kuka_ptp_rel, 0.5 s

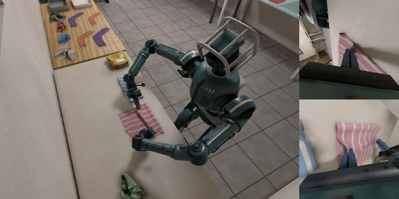R joints 85 69 -102 104 -55 55 1, 422 -220 891, 0 66 -75, -29 72 64, 2. L joints 87 16 -107 66 142 -83 -42, 426 8 892, -61 -41 -68, 74 0 -67, 2. Torso joints 368. Base. Camera 693 488 1879, -29 -57 -77, -90 44 1

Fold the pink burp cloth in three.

R: PTP_REL {A1 0.42, A2 -1.45, A3 -0.45, A4 -1.56, A5 -0.18, A6 -0.03, A7 5.55}
R: GRIP(4.2)
L: PTP_REL {A1 -0.42, A2 -1.16, A3 0.09, A4 -2.07, A5 -0.10, A6 -1.07, A7 -0.58}
L: GRIP(0.1)
